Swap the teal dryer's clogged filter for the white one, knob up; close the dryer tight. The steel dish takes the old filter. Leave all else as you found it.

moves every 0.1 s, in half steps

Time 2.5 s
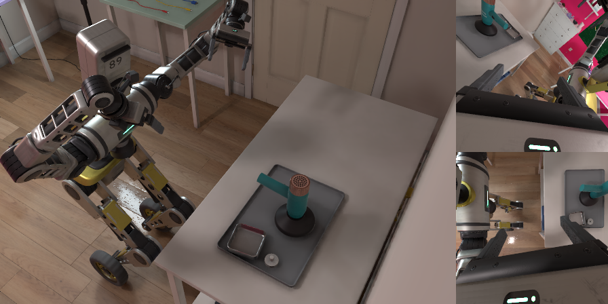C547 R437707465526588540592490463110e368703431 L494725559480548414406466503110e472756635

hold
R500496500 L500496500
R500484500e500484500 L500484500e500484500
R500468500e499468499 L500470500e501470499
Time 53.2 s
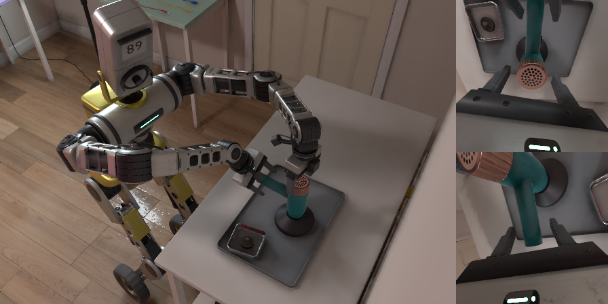C547 R524773468556582514449547428070e439700424 L547755453500600500567500575084e526718520

R469454492 L493438522491500490500
R462446491 L491452538483500481500
R457442487 L486472547477500477500
R456442483 L483480553475500474500
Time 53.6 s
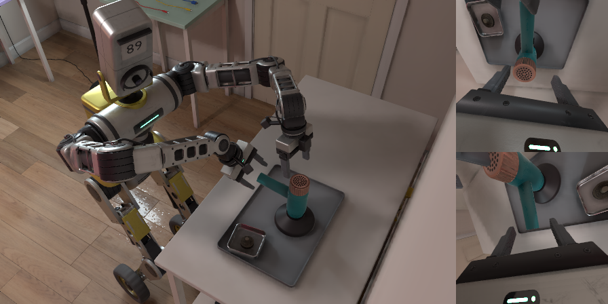C547 R516761466556582514449547428070e431693420 L544746462515598486567501575084e530715535

R456444480 L483482553475500474500
R456450480e450472483 L480482553476500476500
R460458482 L480482550477500477500
R471470486 L486484539481500482500
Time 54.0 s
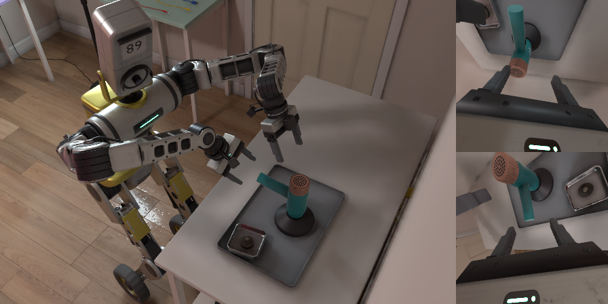C547 R507751462556582514449547428070e420687415 L540742473532589469567502575084e532717555

R482480492 L491490526488500487500
R492490497 L495496512495500494500
L498498504
hold
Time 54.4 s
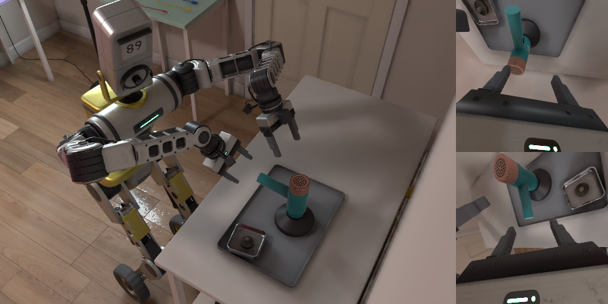C547 R505749461556582514449547428070e417687414 L539741475536587465567502575084e531718561

hold
hold
hold
hold
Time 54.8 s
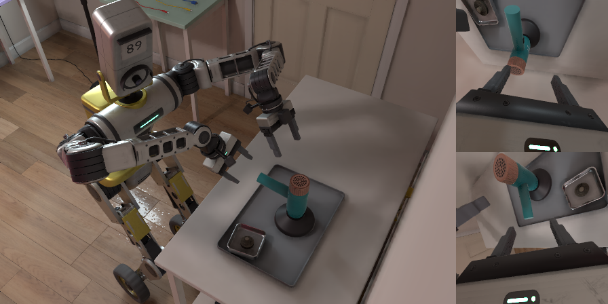C547 R505749461556582514449547428070e417687414 L539741475536587465567502575084e531718561

hold
hold
hold
hold
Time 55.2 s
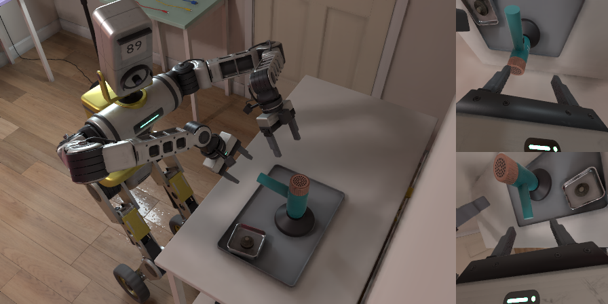C547 R506749461556582514449547428070e417687414 L539741475536587465567502575084e531718561

done
